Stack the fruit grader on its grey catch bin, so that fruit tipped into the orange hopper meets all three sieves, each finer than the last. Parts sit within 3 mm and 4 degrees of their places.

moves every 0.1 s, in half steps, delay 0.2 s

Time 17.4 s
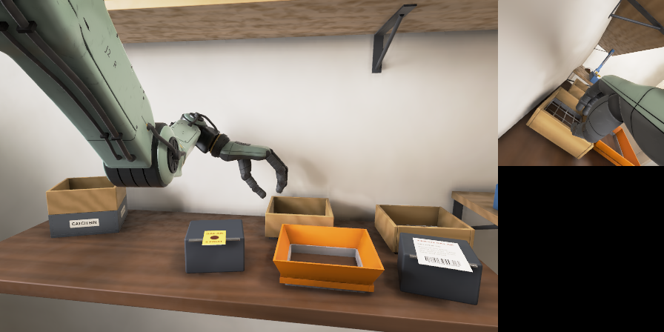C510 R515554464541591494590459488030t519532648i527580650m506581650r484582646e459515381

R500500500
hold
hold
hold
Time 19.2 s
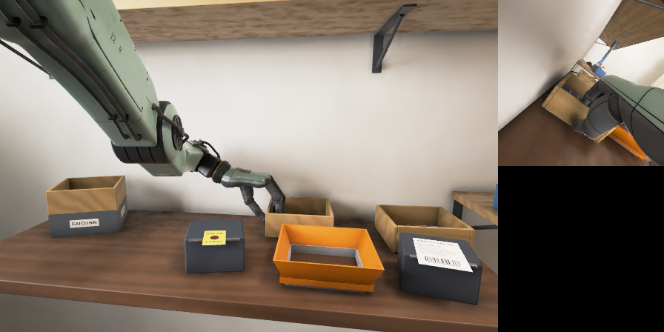C510 R515571465540591494590459487011t520539649i527567651m506571650r484572646e460509385

Rm500495500r500494500
Rm500495500r500494500
Rt500506498i500497499m500500499r500493500
Rt501512497i500493498m500499498r500498499
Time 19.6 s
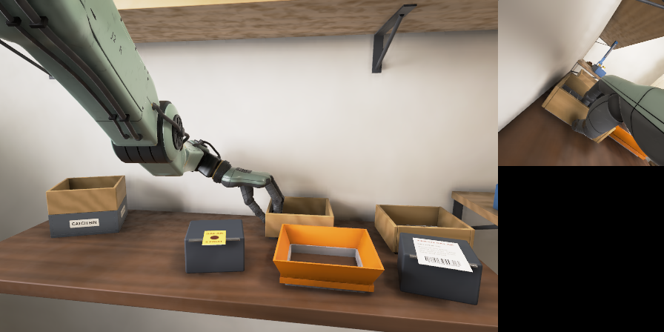C510 R515571465540592494591460487008t520538649i527566650m506565650r484566646e460509385

R500498500t501518495i499490497m500498498r501496498
R500484500t501519494m500497498r501495498
R500466498500500498500i499490497m500497499r501496498
R496446496500498496500i500490496
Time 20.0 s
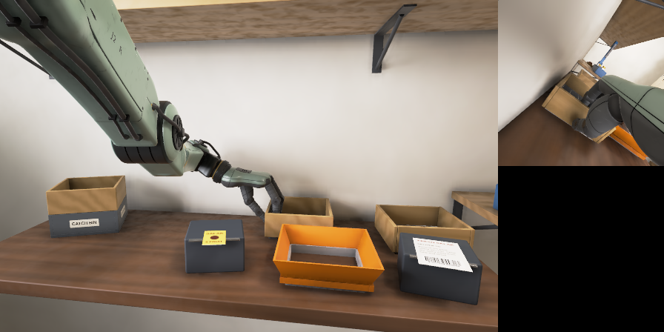C510 R515570465540592494591460487005t519540649i527564650m505565649r484564646e460510384

R490432493
R482430491502494496500r500498499
R473442486500488496500
R465454480498486496500
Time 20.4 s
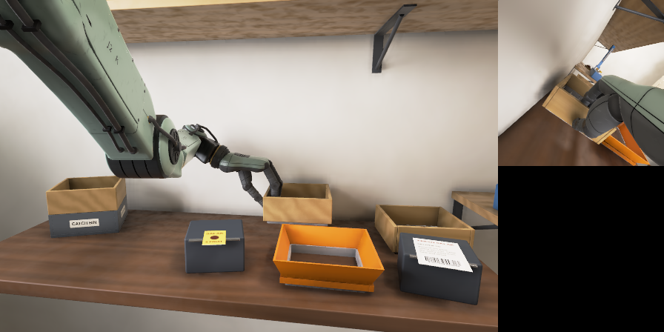C510 R513557464541591496591459489004t520541649i528564650m505564649r484564646e458517379

R461456480500484496500
R453464473500480498500
R442474467500476500500
R434478462500472500500
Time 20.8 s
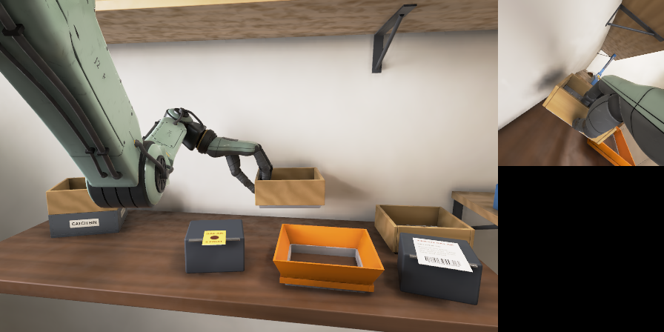C510 R504548459542591502591458502005t520541649i528564650m505564649r484564646e454527369

R426478460498468498500
R420478457498466498500
R418478455500464500500
R418478455500464500500
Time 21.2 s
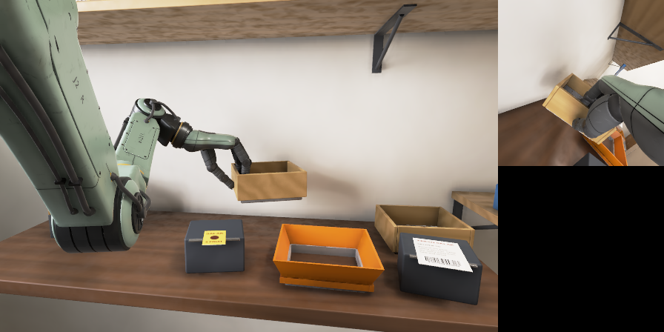C510 R488543451540591511588459524005t520540649i528564650m505564649r484564646e449537354

R418478455500466500500
R418480457500464500500
R418480459498464500500
R418480461498464502500
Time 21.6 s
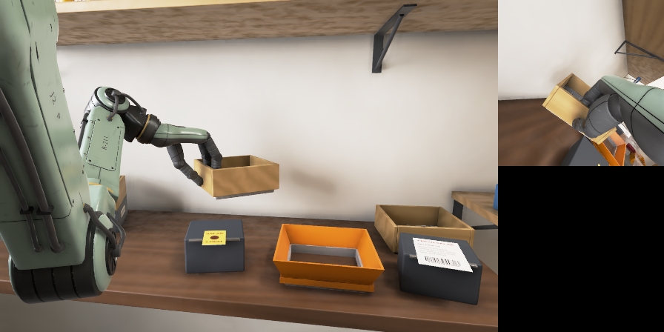C510 R469539441534591522578459547005t520541649i528564650m505564649r484564646e446544340

R420480463500464502500
R420480467500464502500
R421480472500464500500
R421482476500464500500
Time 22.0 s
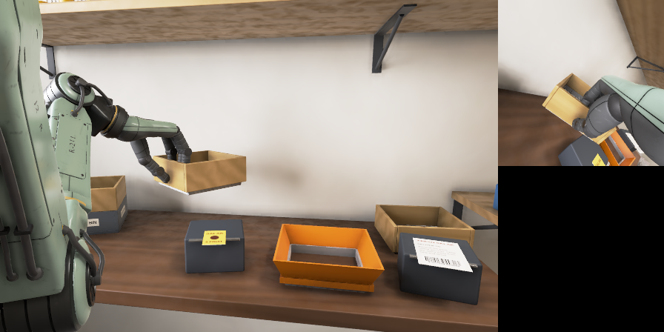C510 R451535433526592529562461568005t520541649i528564650m505564649r484564646e444548331

R421484482500464502500
R423484488500464502500
R422486494500464502500
R424488502500464502500
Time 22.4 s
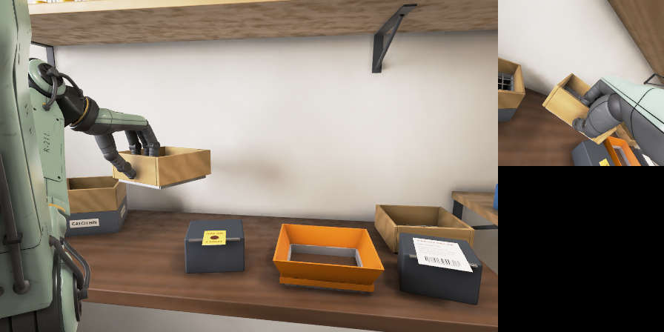C510 R433531429517592534542462582005t520541649i528564650m505564649r484564646e443549326

R427490512500464502500
R428492526500462502500
R432494542500462502500
R433496556500464502500
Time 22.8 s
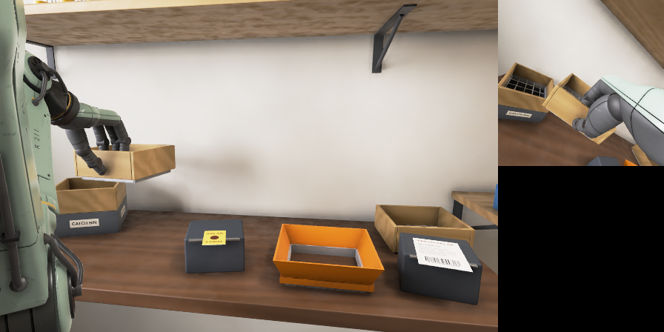C510 R417530431507593536517463591005t520541649i528564650m505564649r484564646e441548328

R436502571500464502500
R438504579500464502500
R444506577502466504500
R452510565502472504500
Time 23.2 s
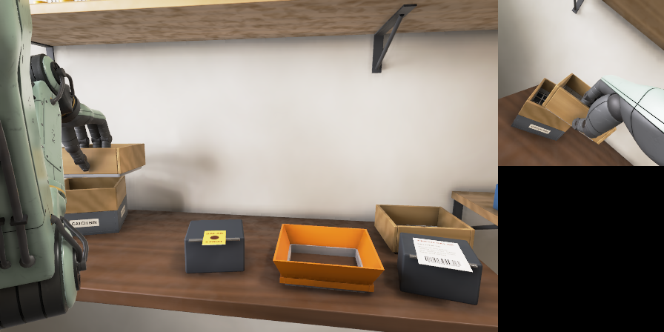C510 R402530446497594535491465593005t520541649i528564650m505564649r484564646e438544339

R470516542502482502500
R485516521502490502500
Rt501516495i499489496
hold
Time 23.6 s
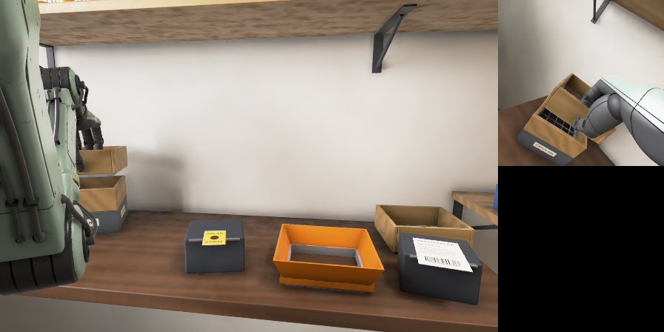C510 R394534455491594533477466591005t520541649i528564650m505564649r484564646e437541345

hold
hold
R500498500504500500500
hold
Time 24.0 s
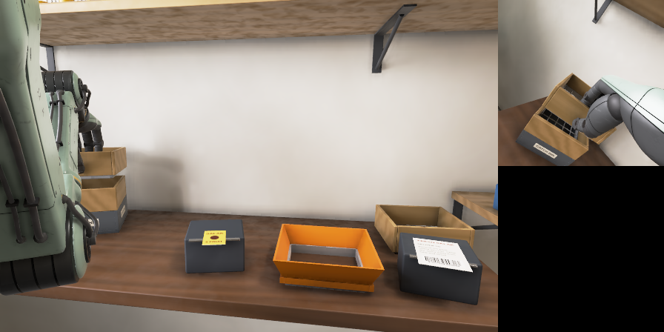C510 R394534456490594533477465591005t520540649i527564650m505564649r484564646e438541345

R498504498500498500500
R496514498496494500500
R498520498
R498520498
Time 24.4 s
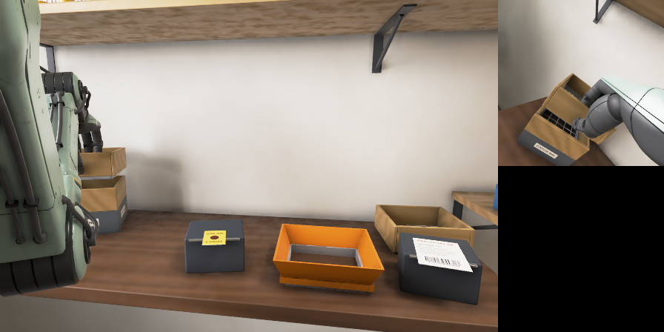C510 R394536455490594532475466591005t520540649i527564650m505564649r484564646e438541345

R498516500
R500508502504500502500
R502510498510500503500
R502520492516500503500
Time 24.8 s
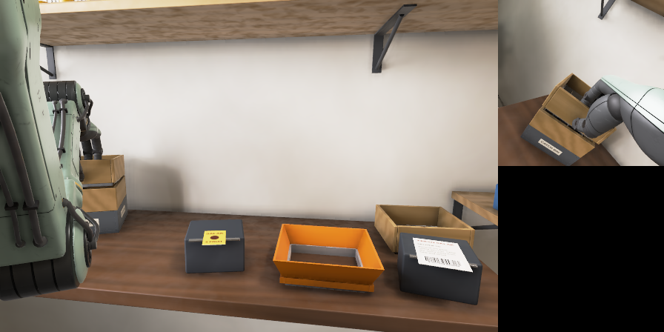C510 R393540456489594532475466591005t520540649i527564650m505564649r484564646e439542343

R500516492512500503500
R500504496506500502500
hold
hold
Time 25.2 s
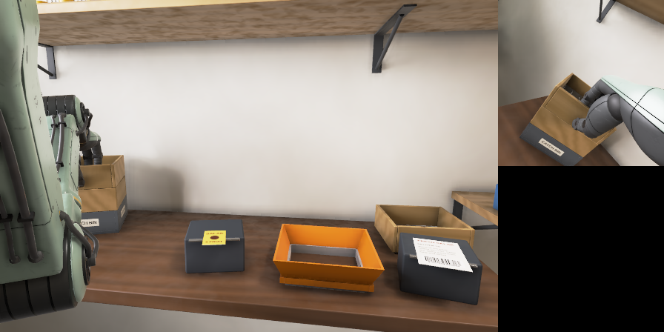C510 R393543455488591539475459588005t520540649i527564650m505564649r484564646e441545338

R500500500500500500500t500510497i500493497m500499499r500498499
Rt500502500i500499500m500499500r500499500
Rt500499500i500501500m500501500r500501500
R500496500
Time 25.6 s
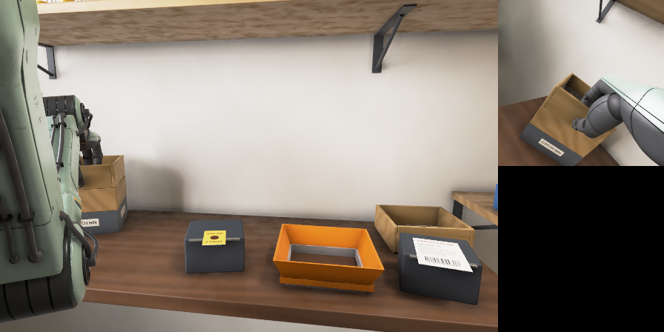C510 R393543455488592538475460588006t519540649i528565650m505565649r484564646e441544338

R500484500t500499500i500500499m500501500r500501500
R502468500t500501500i500499500
R504442498t500499500i500502500m500503500r500503500
R514426499500504500500t500495499i500508500m500508500r500507500
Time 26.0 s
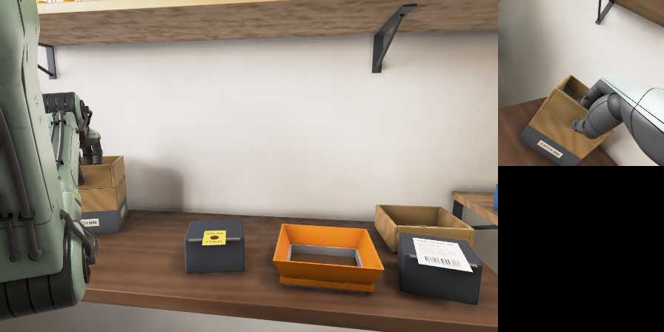C510 R394539455488591539476459588009t519538649i527566650m505566649r484565646e440544340

R548448497500516500500t500491499i499516500m500512500r501509499
R586486495500526500500i500514500m500512501r501509499
R605506494500530500500t500496500i500508500r500510500
R607512494498532498500t500500501
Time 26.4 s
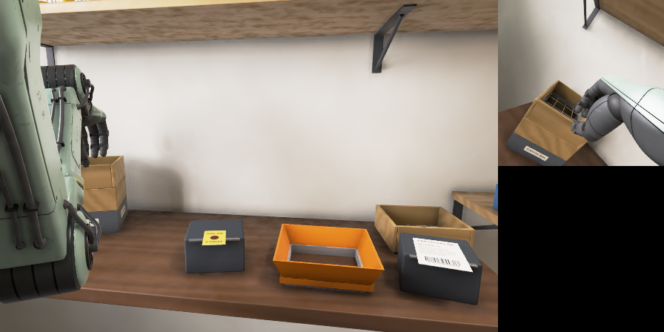C510 R404529454492591540485459590028t519531648i527579650m505577649r484574645e441543342

R605514494498532498500t500502501
R605516494500532498500t500502500
R607516494500532498500
R607516494500534500500
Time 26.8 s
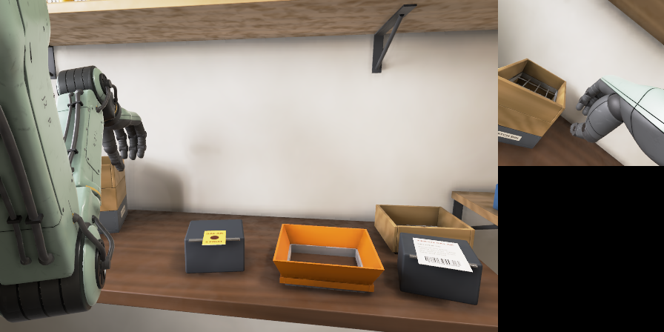C510 R428531453502591541507459591030t519531649i527581650m505580650r484581646e446546337

R607514494500534500500
R605514494498532498500
R604514496498532498500
R606514496500532498500
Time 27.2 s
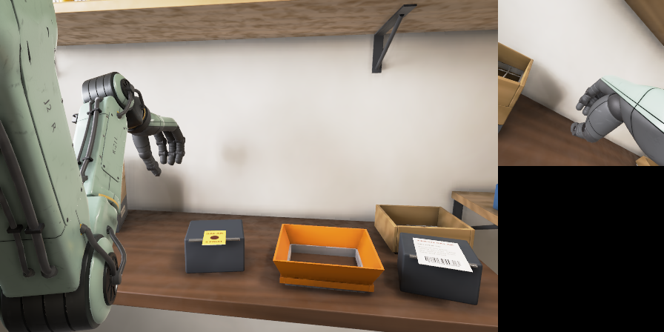C510 R452535451511592539529460587030t519532648i527581650m505580650r484581646e451547334

R606514496500532498500
R604514496500534498500
R604512496500534498500
R604512496500532498500
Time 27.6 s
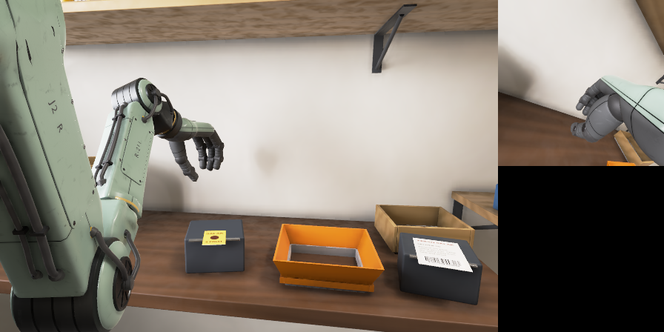C510 R476538450520592534550460577030t519532648i527581650m505580650r484581646e455547334

R606514496498532498500
R606514496498532498500
R606512498500532498500
R604512498500532498500
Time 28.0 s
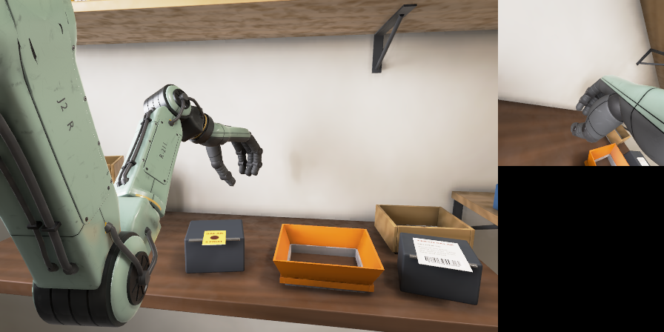C510 R500541449528592528567460563030t519532648i527581650m505580650r484581646e459546338

R606514496500532498500
R606514496500532498500
R606514498500532498500
R606512498500532498500
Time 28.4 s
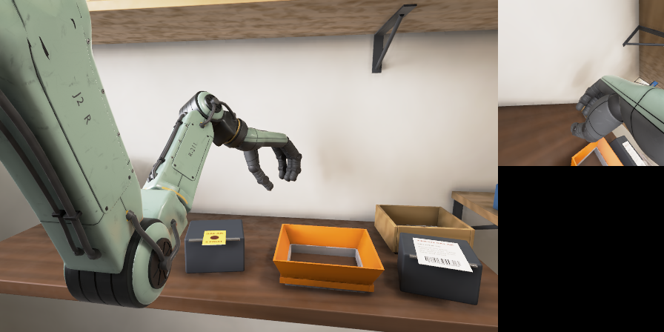C510 R524544447535592520580460545030t519532648i527581650m505580650r484581646e465543344

R606512498500532498500
R606512498500532498500
R606512496500532498500
R606514498500532500500
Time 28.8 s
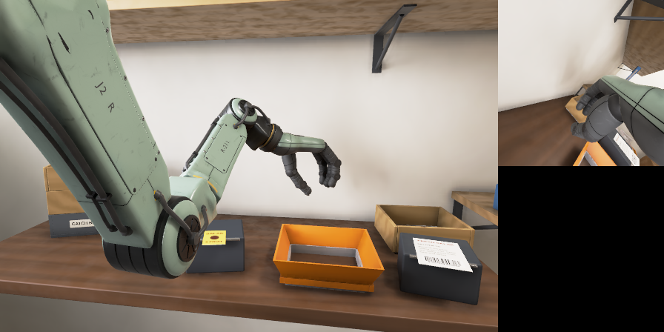C510 R548546446539592511588460524030t519532648i527581650m505580650r484581646e473537352

R604514498500532500500
R602512498500530498500
R590514499500526498500
R580518498500522498500
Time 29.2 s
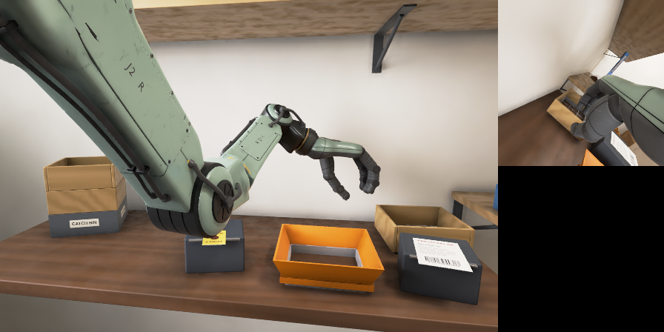C510 R571549445540592501592460502030t519532648i527581650m505580650r484581646e484527363

R562522499500518498500
R536528500500512500500
R514524501
R502512500
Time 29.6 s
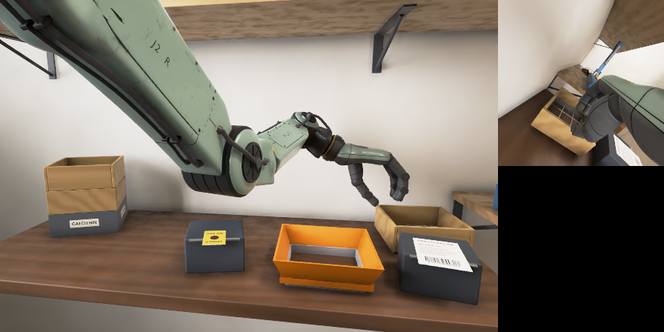C510 R585555444540591495591460489030t519532648i527581650m505580650r484581646e493516370

hold
hold
hold
R502514502
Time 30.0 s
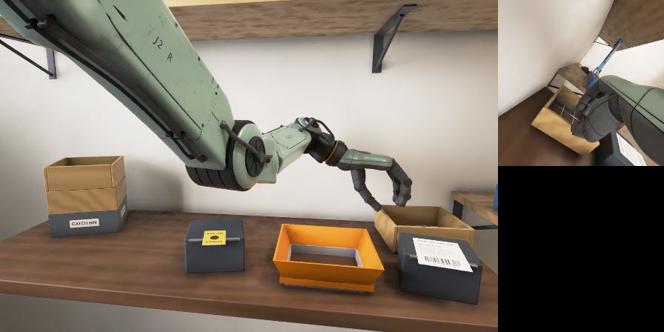C510 R585556444540591495591459489030t519532648i527581650m505580650r484581646e493516370

R502530504t500501500i500498500m500498500r500498500
R502550502t500504500i500495500m500495500r500495500
R500564500i500495500m500495500r500495500
R500556500t500504500i500495500m500495500r500495500
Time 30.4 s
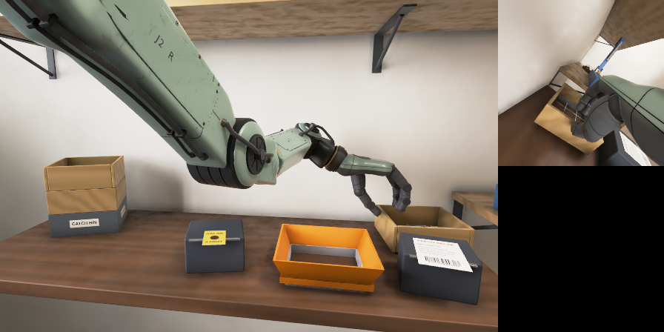C510 R585562444540591495591460489027t519533648i527579650m505578650r484579646e493515371

R500536502t500504500i500495500m500495500r500495500
R500516500i500495500m500495500r500495500
Rt500504500i500495500m500494500r500494500
Rt500499500i500494500m500494500r500494500
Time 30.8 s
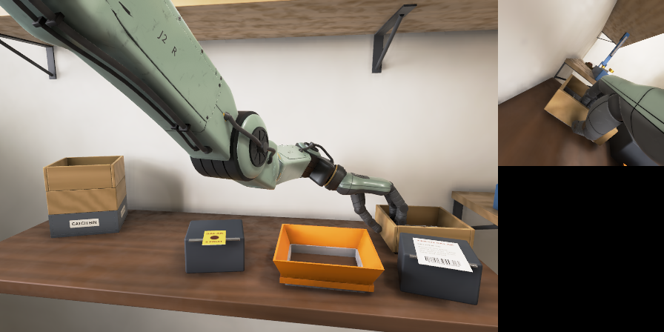C510 R585571445540591495591459489016t519537649i527573650m505572650r484573646e494513372

Ri500494500m500494500r500494500
R500500500i500494500m500494500r500494500
Ri500494500m500495500r500495500
Rt500507499i500497499m500498499r500498499
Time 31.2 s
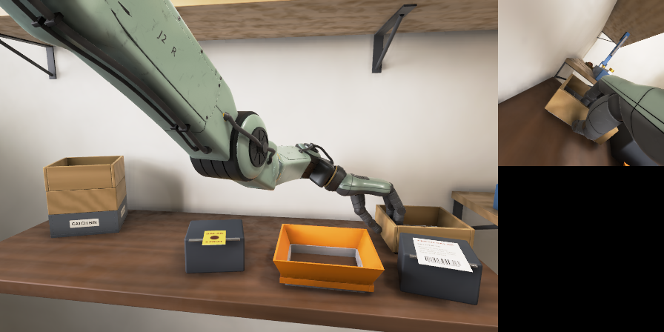C510 R585571444540591495591459489009t519537649i527566650m505565650r484566646e494513372

Rt501514497i500495497m500498498r500497499
R500498500t502519495i499493496m500498497r500497499
R500484500500500498500m500496498
R498468500t501517495i499491497m500494498r501496498
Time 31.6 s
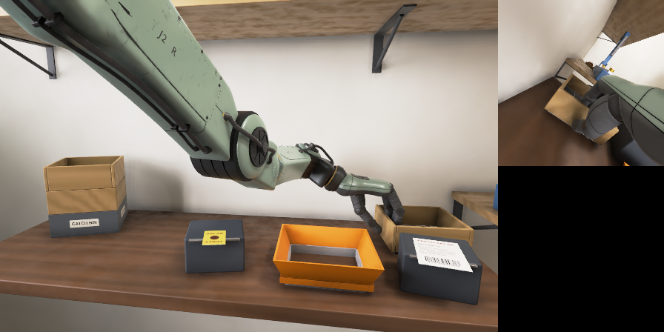C510 R585571444540592495591460489005t520539648i527564649m505564650r483564646e494513372

R488452497500498496500t501516495r501496498
R480440495500494496500
R472440494498492496500m501496498r500499500
R460450492498490496500
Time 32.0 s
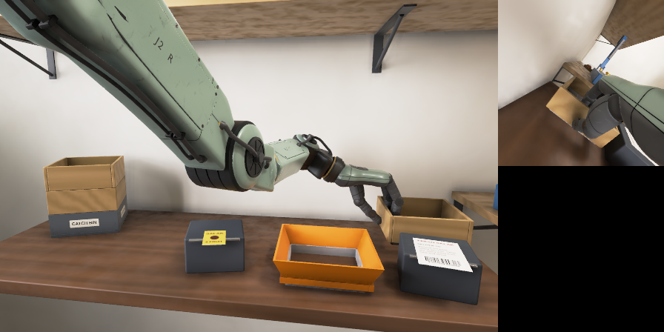C510 R583562444541591496591459491004t520540648i527564650m505562650r484562645e491519368

R447464489500486498500
R439468489500484500500
R431464486498482500500r500497499
R421462484498478498500
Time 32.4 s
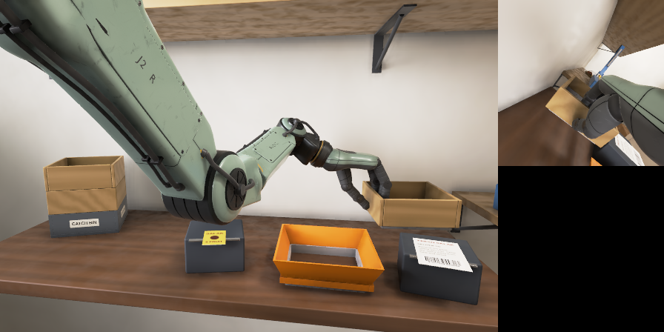C510 R572553442542591501591458501004t520540648i527564650m505562650r484563646e484529361

R413460483500476498500
R409458483500474500500
R407458483498474500500
R405458483498474500500
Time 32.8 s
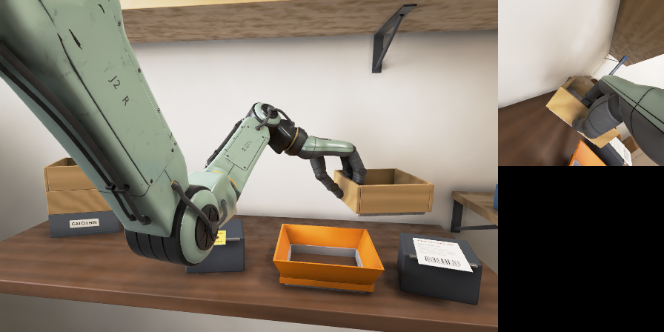C510 R553545439541591508589458517004t520540648i527564650m506562650r483562646e475538350

R405456483500474500500
R405456483500474500500
R405458485498474502500
R403460487498472502500t499517495
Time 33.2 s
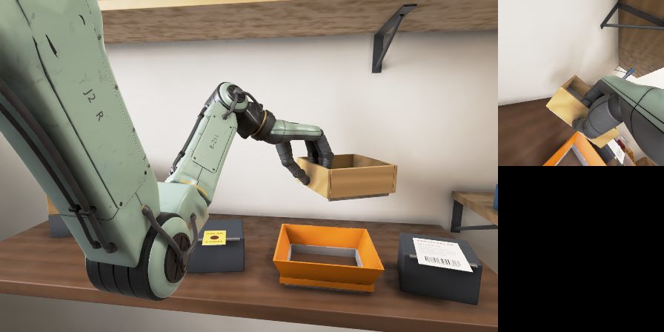C510 R532535435538591516584459535004t520540649i527564650m506562650r483562646e467543342

R402462491500472500500
R402464493500472500500
R400466494500472502500
R400468496500472502500
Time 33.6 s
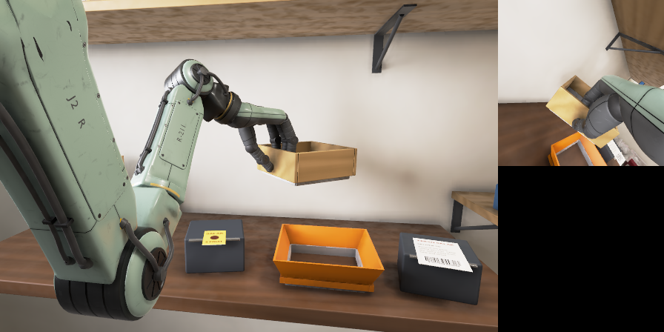C510 R510527433534591523575459553004t520540649i527564650m506562650r483562646e461546338

R400470500500470500500
R398472504500470500500
R397474506498470502500
R397478508498470502500
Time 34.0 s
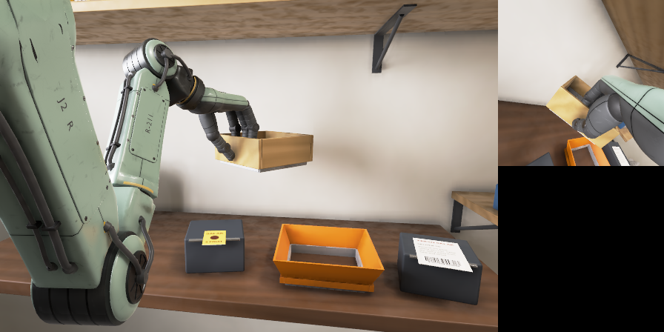C510 R487521433527592529561460568004t520540649i527564650m505562650r483562646e456546337

R397480512500470502500
R397482516500468502500
R397484518500468500500
R399488520500470500500
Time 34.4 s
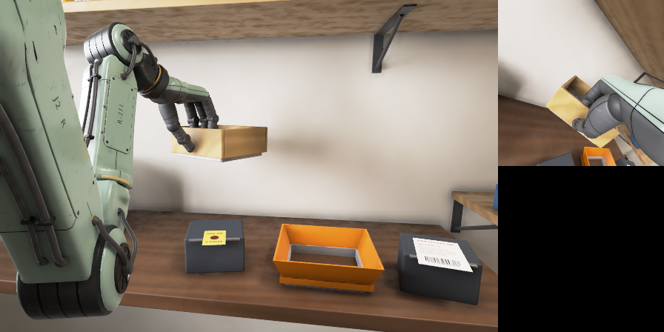C510 R464517435519592533544462581004t520540649i527564650m506562650r483562646e451545340

R398492524500470502500
R398494526500468502500
R398496528500468502500
R400496530502468502500
